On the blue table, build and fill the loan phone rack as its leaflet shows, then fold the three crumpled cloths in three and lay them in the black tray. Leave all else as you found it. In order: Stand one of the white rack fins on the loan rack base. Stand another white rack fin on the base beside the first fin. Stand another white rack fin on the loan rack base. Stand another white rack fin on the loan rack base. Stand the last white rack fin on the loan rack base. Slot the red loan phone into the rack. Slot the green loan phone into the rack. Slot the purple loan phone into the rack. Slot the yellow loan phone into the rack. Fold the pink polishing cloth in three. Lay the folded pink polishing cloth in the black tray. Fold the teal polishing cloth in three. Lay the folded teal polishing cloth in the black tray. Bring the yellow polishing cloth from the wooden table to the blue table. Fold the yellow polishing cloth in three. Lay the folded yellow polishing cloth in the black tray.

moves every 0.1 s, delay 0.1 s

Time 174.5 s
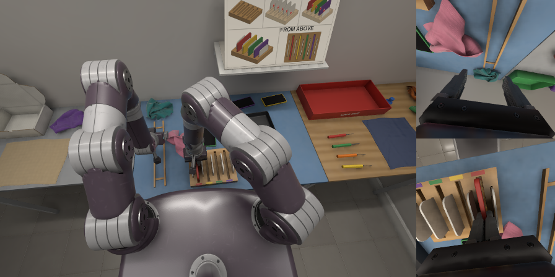C561 R487704330501600499401500488008e499579316 L440689360494577564400500490080e444575328 E497560

hold
hold
hold
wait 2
R501499499501500501510
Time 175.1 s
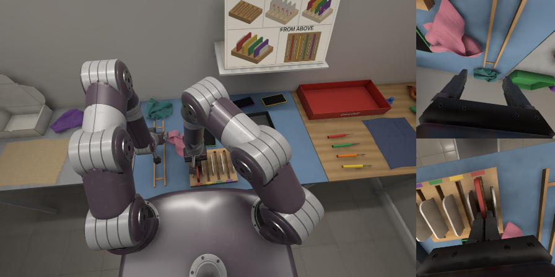C561 R487704330501600499401500488008e499579316 L440689360494577564400500490080e444575328 E497560

R501499499501500501506
hold
hold
hold
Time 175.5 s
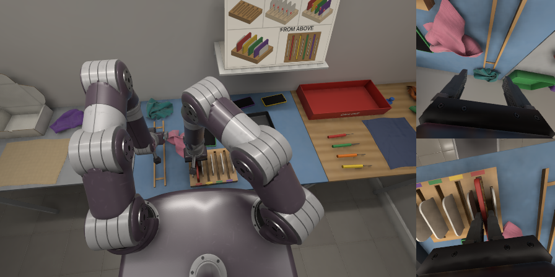C561 R487704330500600500401500488014e499579316 L440689360494577564400500490080e444575328 E497560

hold
hold
R501495499
R501490499
